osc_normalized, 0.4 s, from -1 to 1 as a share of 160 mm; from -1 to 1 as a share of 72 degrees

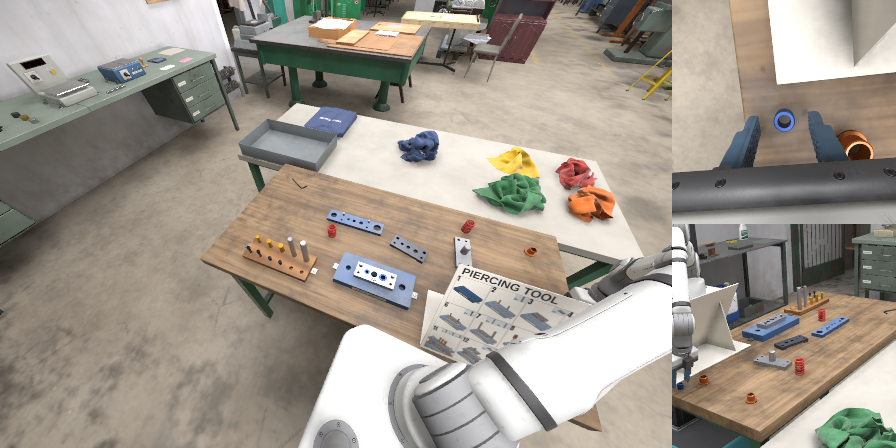R 475 -395 31, -27 0 -96, -4 100 1, 48. Base. Camera -8 181 767, 56 26 -79, 42 -91 0

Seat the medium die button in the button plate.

[0.002, -0.001, -0.024, 0.000, 0.000, 0.000, 0.85, 0.000, 0.000, 0.000]
